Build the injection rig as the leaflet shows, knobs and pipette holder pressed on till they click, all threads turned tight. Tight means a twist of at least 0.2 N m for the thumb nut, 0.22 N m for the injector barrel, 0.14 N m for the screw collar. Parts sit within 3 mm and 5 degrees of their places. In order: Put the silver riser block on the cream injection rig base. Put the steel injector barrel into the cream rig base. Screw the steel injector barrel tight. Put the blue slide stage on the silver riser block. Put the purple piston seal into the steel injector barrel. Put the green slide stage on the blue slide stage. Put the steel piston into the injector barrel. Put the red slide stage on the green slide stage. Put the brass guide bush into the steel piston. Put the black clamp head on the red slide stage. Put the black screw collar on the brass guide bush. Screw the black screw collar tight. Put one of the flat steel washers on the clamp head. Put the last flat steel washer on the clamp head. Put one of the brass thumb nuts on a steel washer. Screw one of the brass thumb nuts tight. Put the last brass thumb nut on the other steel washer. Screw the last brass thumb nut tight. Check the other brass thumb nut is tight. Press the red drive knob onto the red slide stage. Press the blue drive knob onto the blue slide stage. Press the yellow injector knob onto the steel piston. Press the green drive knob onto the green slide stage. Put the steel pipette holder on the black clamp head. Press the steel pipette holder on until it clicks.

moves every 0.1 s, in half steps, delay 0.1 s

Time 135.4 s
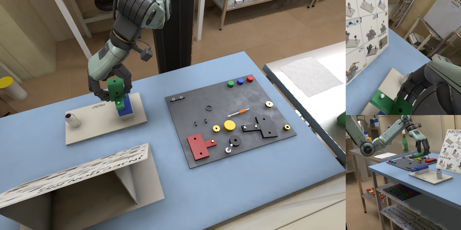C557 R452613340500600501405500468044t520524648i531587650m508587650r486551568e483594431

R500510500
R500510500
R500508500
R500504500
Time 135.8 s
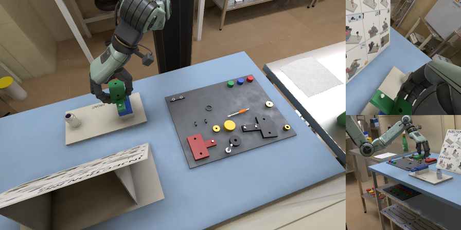C557 R452616340500600501405500468044t520524648i531587650m508587650r486551568e483594432

hold
hold
R501518502
R501540502
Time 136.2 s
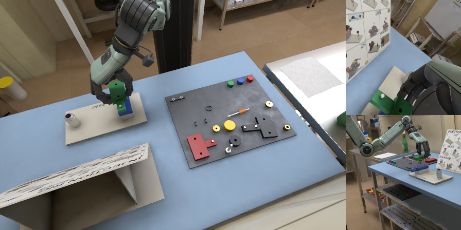C557 R452618340500600501405500468044t520524648i531587650m508587650r486551568e483595433

R500550500
R500550500
R500542500
R501530502
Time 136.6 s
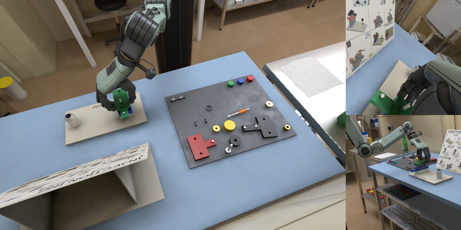C557 R452629340500600501405500468044t520524648i531587650m508587650r486551568e483596436

R501516502
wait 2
Rt500512498i499494499m500494498
Rt500499500i500499500m500499500
Ri500501500m500501500
hold
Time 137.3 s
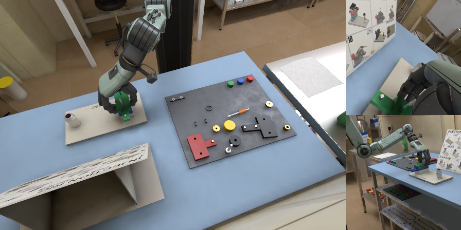C557 R452631340500600501405500468048t520521648i531588650m508588650r486551568e483596437

Rt500500499i500501500m500501500
R500500500t500499500i500501500m500501500
Rt500495500i500505500m500505500r500500501
Rt500494501i500507500m500507500r500498505
Rt500496501i500505500m500505500r500499506
Rt500499500r500499506
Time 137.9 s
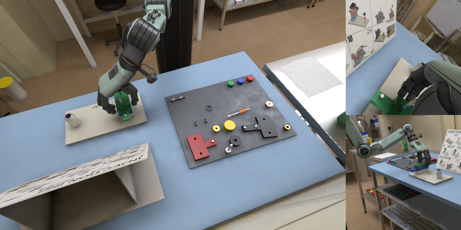C557 R452631340500600501405500468060t519516649i531595650m509595650r486550572e483596437

Rt500501500r500499506
R500498500r500499505
Rr500499504
R500498500
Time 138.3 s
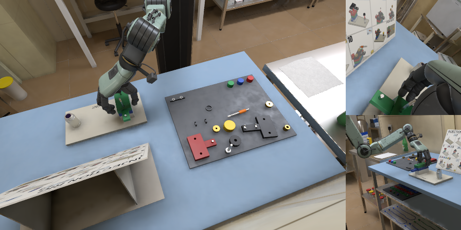C557 R452630340500600501405500468059t519517649i531595650m509595650r486549579e483596437

hold
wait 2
R500490500
R500478500
R500472500
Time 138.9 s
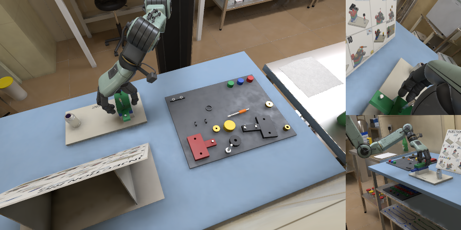C557 R452629340500600501405500468059t519517649i531595650m509595650r486549579e483596436

R500472500
R500482500
hold
hold
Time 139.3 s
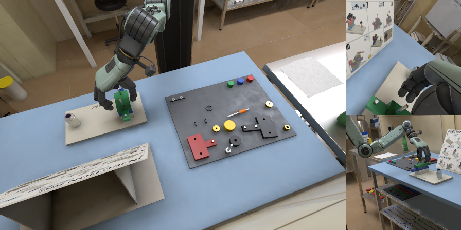C557 R452624340500600501405500468059t519517649i531595650m509595650r486549579e483595435

hold
Rt500499500i499502500m500499499
Rt500493501i498509502m499487494
Rt500483501i494520501m498469477
Rt500475499i493523499m499462456
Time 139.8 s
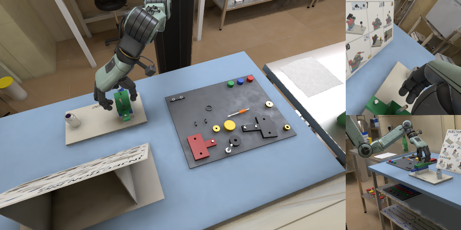C557 R452624340500600501405500468064t519509650i528606652m507580641r486549579e483595435

Rt501478498i493519497m500473451
Rt500486498i494510497m501489465
hold
hold
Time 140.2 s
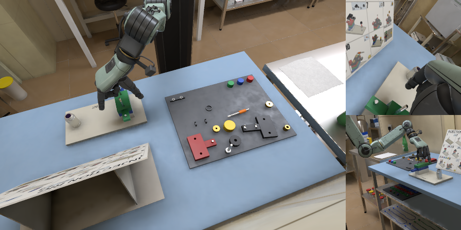C557 R452624340500600501405500468082t520487647i520624649m507553591r486549579e483595435

hold
hold
R500478500t500508502i500492502
R502454499t500512502i500488502
R517440493500498500500t500514501i500486501
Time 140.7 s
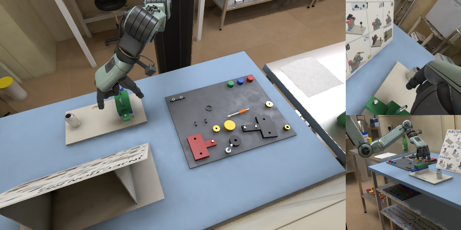C557 R452620340500600501405500468077t519491648i519620649m507553590r486549579e483595433

R535440485500494500500t500512500i500489500
R561454475500490500500t500509500i500490500
R583474465500488500500t500509500i500490500
R592488462502490499500t500510500i500489500
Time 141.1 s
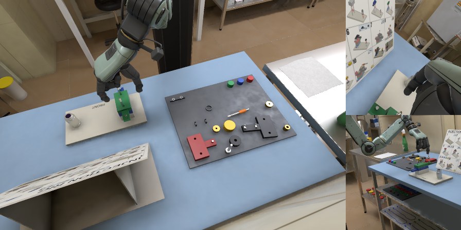C557 R462609336499600500407499463054t520506649i519605650m507553590r486549579e487592427

R594494461502490499500t500510500i500489500
R592498462499488498500t500510500i500489500
R590502462499488498500t500509500i500489500
R592504462499490498500t500509500i500489500
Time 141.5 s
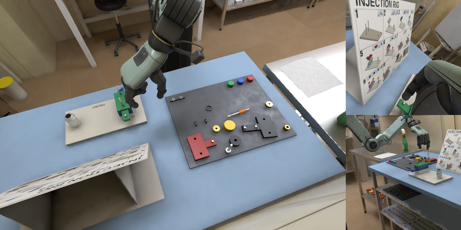C557 R483608327499600501411500455035t520518649i520591650m507552590r486549579e495588420

R592506462499490498500t500510500i501489500
R592508462499488498500t500510500i501494500
R592510462499488498500t500511500i501494500
R592510462499488498500t500501499i500496499m500500499
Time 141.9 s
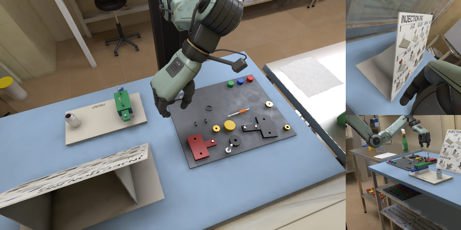C557 R504610319499600501415500448017t519530649i521580650m508552590r486549579e504582413

R590512462497488499500t501505498i501490498m500500497r500500498
R590516462497488499500t500502500i500498500m501500500r500500501
R590518462499490498500m500500501r500500501
R583518465499490498500t499502501
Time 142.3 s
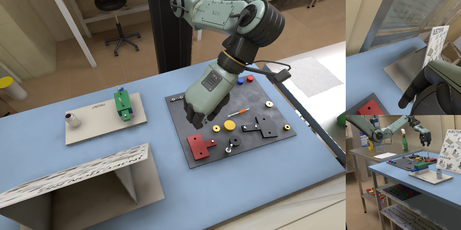C557 R525613310499600501420500440009t520535648i521574650m508552589r486548579e514574407

R576520468497490499500t500503499i500497499m499500500r500500499
R561524475497492499500t500502500i500501500r501500500
R542526482498494496500r501500500
R521516489498496496500m501500500r500500501
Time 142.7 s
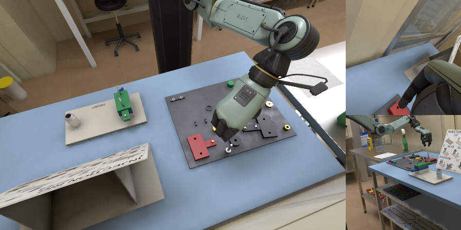C557 R540618304499600501424500435007t520537648i521574650m507552589r487548579e521566402

R505504496
hold
hold
hold
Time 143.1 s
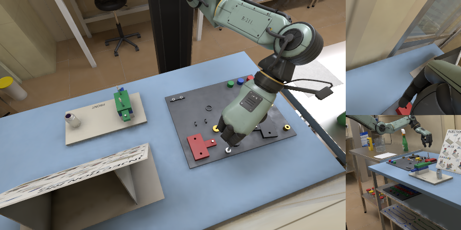C557 R542620303500600500424500435008t520537649i521576650m508552589r487548580e521566402

hold
R497526499
R497548499499500503500
R498554501
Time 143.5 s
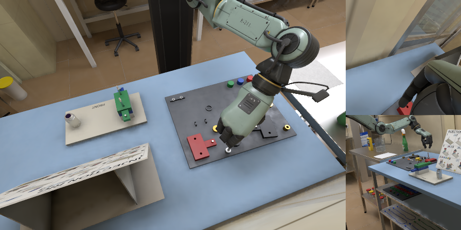C557 R542625303500600500424500435008t520537649i521576650m508552589r487548580e521566402

R501548502
R501540502
R500528500
R498514501
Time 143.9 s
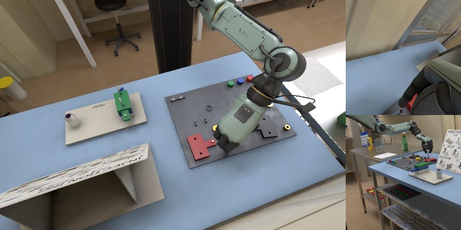C557 R542634303499600500424499435008t520537649i521576650m508552589r487548580e522565401

R498504501
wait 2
Rt500504500i500497500
Rt500506500i500496500
Ri500495500
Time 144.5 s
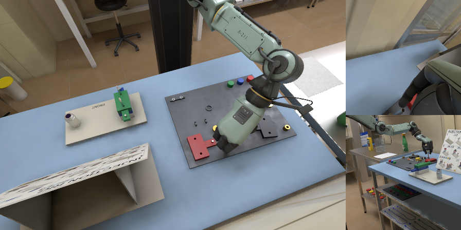C557 R542635303499600500424499435006t520539649i521575650m508552589r487548580e522565401

Rt500505500i500495500
Rt500505500i501495500
Rt500505500i501495500
Rt500501500i500498500
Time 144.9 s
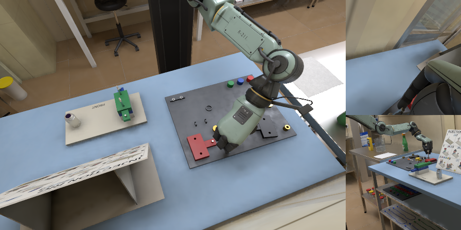C557 R542635303499600500424499434000t520545649i522569650m508552589r487548580e522565401

Rt500504498i500496498m500500499r500500499
Rt501507497i501494497m500499496r500500496
Ri501494498
Ri501493498m500500496r500500496
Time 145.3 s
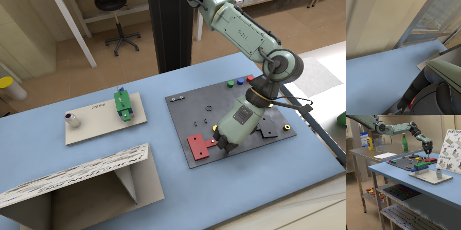C557 R542635303499600500424499435000t520546648i522568650m508552587r487549578e522565401

Rm500500496r500500497
Rm500500496r500500497
Rm500500496r500500497
Rm500500496r500501497
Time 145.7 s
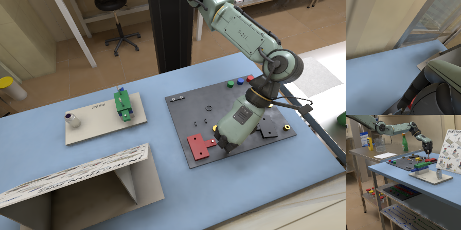C557 R542635303499600500424499435000t520545648i522568650m508552582r487549574e522565401

R498490501
R494472500m500501498r500501498
R478462505
R454458510m500501499r500501498
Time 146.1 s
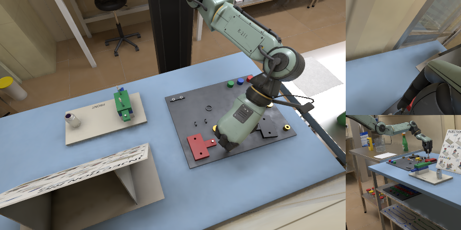C557 R541631303499600499424499434000t520545648i522568650m508553579r487550571e520568403

R433462515
R414466516
R402470519
R398472521
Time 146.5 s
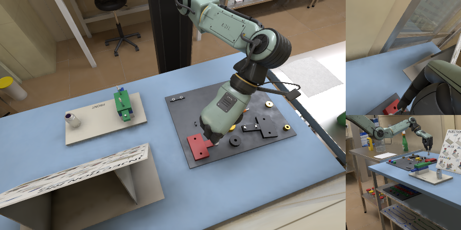C557 R524622306500600499424499434000t520545648i522568650m508553578r487551569e509578409

R396474522
R396478520
R396482520
R396482522
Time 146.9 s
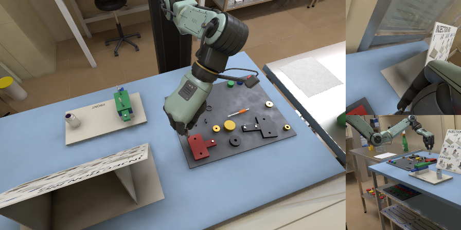C557 R501617311500600499425499434000t520545648i522568650m508553578r487551569e498584415

R396482522
R396484522
R396486522
R396486520
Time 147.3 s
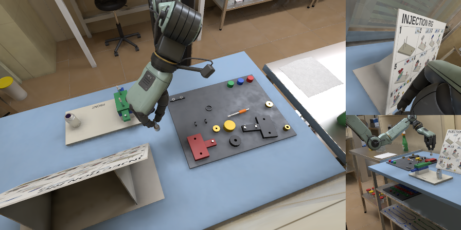C557 R478613316500600499425500434000t520545648i522568650m508553578r487551569e489588419

R396488520
R396490520500500500500
R394490522
R394492522
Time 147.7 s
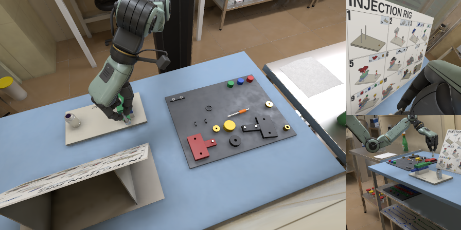C557 R454611320500600500425500434000t520545648i522568650m508553578r487551569e479590422

R396494522
R396494522
R396496522
R396502522
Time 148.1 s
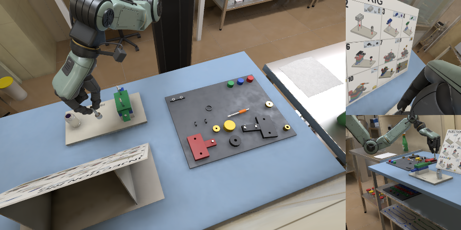C557 R431609325500600500425500434000t520545648i522568650m508553578r487551569e470589423

R398506521
R410510518
R426516516
R448524511
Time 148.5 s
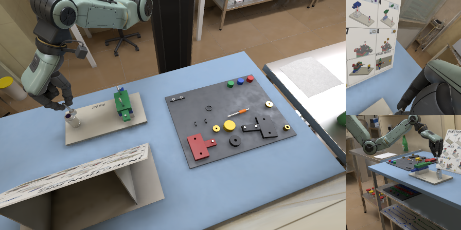C557 R409611329500600500425500434000t520545648i522568650m508553578r487551569e462588424

R468524507
R486512504
hold
hold
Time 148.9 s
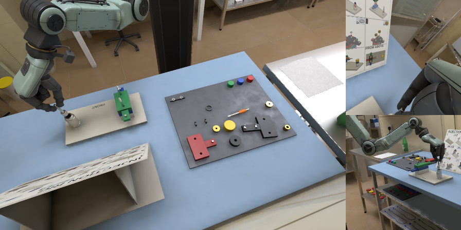C557 R403615331500600500425500434000t520545648i522568650m508553578r487551569e461588425

R502500499
R503504501498500501500
R504512505494500502500
R507516506493500503500
